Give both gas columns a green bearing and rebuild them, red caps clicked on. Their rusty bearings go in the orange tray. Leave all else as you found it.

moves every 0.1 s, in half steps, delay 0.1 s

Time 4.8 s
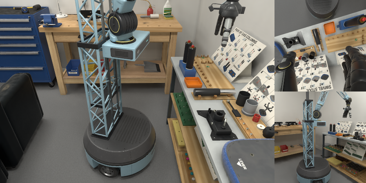C533 R614581506500600500529500596152t500408676i530590678m500590678r470590678e514456523

hold
Ri500503499r500503499
Ri500513494r500513494
Ri500520490r500520490
Ri500528483r500528483
Ri500522485r500522485
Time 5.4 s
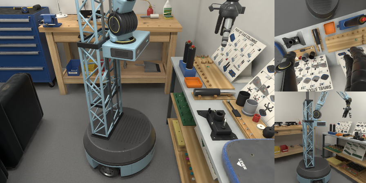C533 R614581506500600500529500596152t500408676i530611668m500590678r470611668e514456523

Ri500512491r500512491
Ri500506495r500506495
Ri500503497r500503497
hold
R497502510500498500500t500504500m500497500
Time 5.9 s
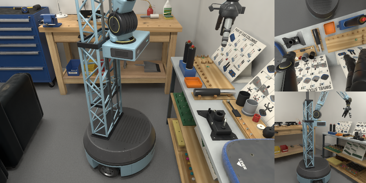C533 R614581506500600500529500596152t500407676i530623659m500590678r470623659e514456523

R494508525500494500500t500507500m500493500
R491514543500488500500t500510500m500490500
R489518554500482500500t500510499m500490499
R487520561500478500500t500510499m500490499
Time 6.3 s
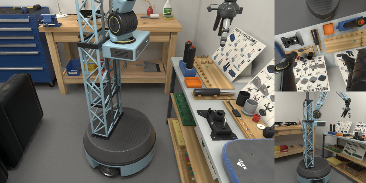C533 R612583512500600500522500597142t500416676i530621660m500581679r470621660e513455525

R487520564500478500500t500508500m500490500
R485520565500476500500t500507500m500490500
R487520564500474500500t500506500m500489500
R487520564500472500500t500507500m500489500
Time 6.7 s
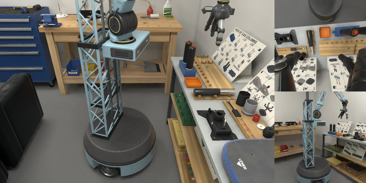C533 R609587526500600500505500600119t500426676i530621660m500568678r470621660e513455528

R485522565501472502500t500507500m500489500
R487522564503472500500t500508500m500489500
R487522564502470499500t500508500m500488500
R487520564500468500500t500509499m500488497
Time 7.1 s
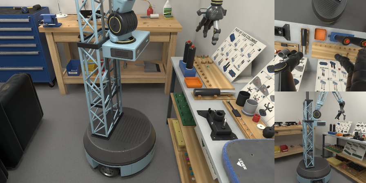C533 R606592539499600500484500599098t500433676i530621660m500555678r470621660e513454531

R485520565500468500500t500509500m500488492
R487522564502470499500t500509500m500489488
R487522564502470499500t500509500m500490485
R487522564501470502500t500509500m500490490
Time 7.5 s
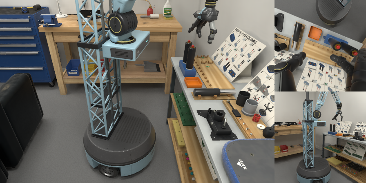C533 R603597553500600500462500592072t500443676i530621660m500539668r470621660e516455532

R487522564501468502500t500510496m500490495
R487522564500470500500t500510491m500491499
R485522565500470500500t500511486m500494499
R485522565500472500500t500510485m500496499
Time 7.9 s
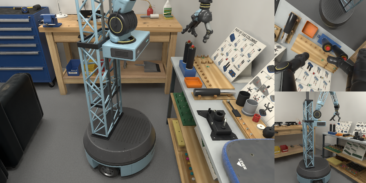C533 R599601567500600499441500581048t500456671i530621660m500527661r470621660e520456534

R487522561502472499500t500510490m500498500
R486522562503474500500t500509495m500499500
R486524562501476502500t500507499
R488526563500478500500t500506500
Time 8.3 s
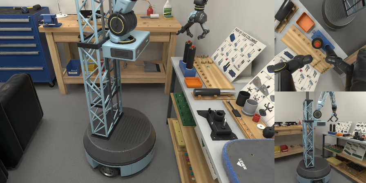C533 R596606580499600500426500568033t500468657i530621660m500525660r470621660e526458535

R487526564502478499500t500498501i500503497m500496499r500503497
R488524556502482499500t500503500i500505496m500499500r500505496
R490522541500486500500m500501500
R494516525500492500500i500504497r500504497
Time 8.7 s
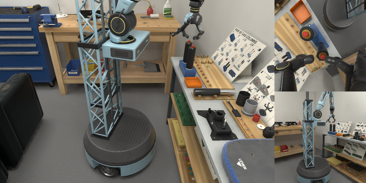C533 R593612592500600499417500556029t500471658i530623659m500523660r470623659e533461538

R497508510t500502500i500501499r500501499
hold
hold
R500500500
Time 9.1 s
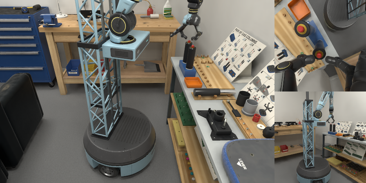C533 R593613595500600499416500554029t500473658i530624658m500525660r470624658e534462539

R502510499i500502498r500502498
R503522498
R504526499
R502524499i500503497r500503497
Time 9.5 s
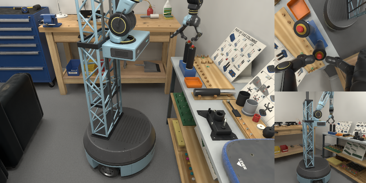C533 R593615594500600499416500554029t500473658i530623659m500525660r470623659e536463539

R498514501
R500506500
hold
Rm500500501
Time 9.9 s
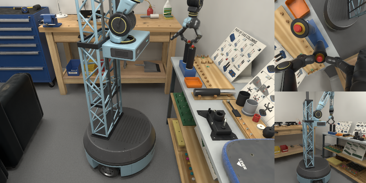C533 R593619595500600499416500554028t500473658i530623659m500525659r470623659e539464539

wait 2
R500496500t500501500i500502498m500499501r500502498
R500490500t500504501m500496501
R500488500t500505500m500495500
R498490501m500495500
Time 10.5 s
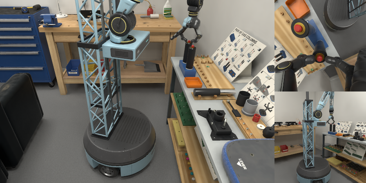C533 R593617595500600499416500554024t500475658i530622660m500522660r470622660e538463539

R498494501t500504500m500495500
Rm500495500
Rt500503500m500495500
Rt500504500m500495500
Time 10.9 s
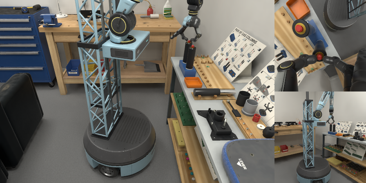C533 R593616595500600499416500554015t500479658i530622660m500517660r470622660e537463539

Rt500504500m500495500
Rt500500499m500499499
Rt500502498i500502498m500495497r500502498
Ri500500499r500500499
Rt500504498i500499501m500494498r500499501
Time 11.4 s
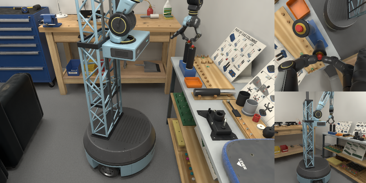C533 R593616595500600499416500554010t500480658i530621660m500514660r470621660e537463539

Ri500499501m500493497r500499501
Rt500505498
Rt500506497i500499501m500492496r500499501
hold
Ri500497502m500491495r500497502
hold
Rt500508496i500498502m500489494r500498502
Ri500495504m500488494r500495504
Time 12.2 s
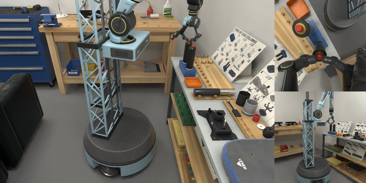C533 R593616595500600499416500554010t500480658i530616665m500514660r470616665e537463539

R497500502
R492500503t500509495i500497502m500487493r500497502
R491500505
R492498506t500510495m500485492
